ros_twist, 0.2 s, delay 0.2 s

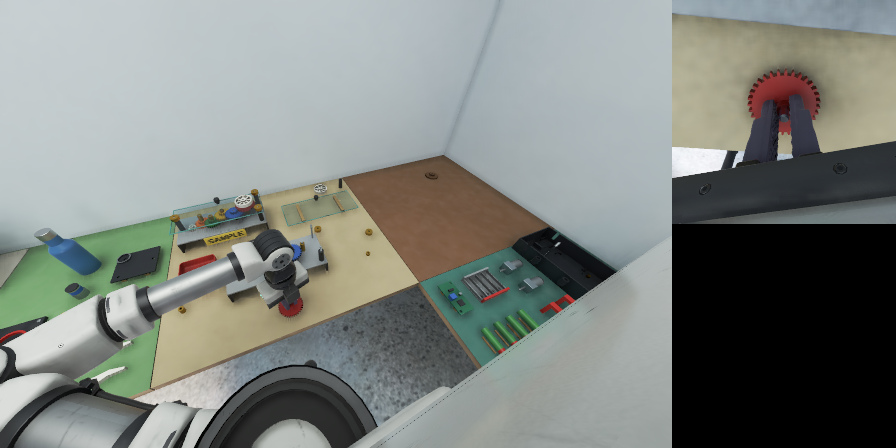R 546 -44 22, 0 0 -100, 24 -97 0, 12. Base. Camera 243 -35 594, 64 -31 -71, -43 -90 0

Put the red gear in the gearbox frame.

twist: {linear: {x: 0.085, y: -0.062, z: 0.181}, angular: {x: -0.01, y: -0.01, z: 0.04}}
gripper: {position: 0.000}
cmd_vel: {linear: {x: 0.000, y: 0.000}, angular: {z: 0.00}}
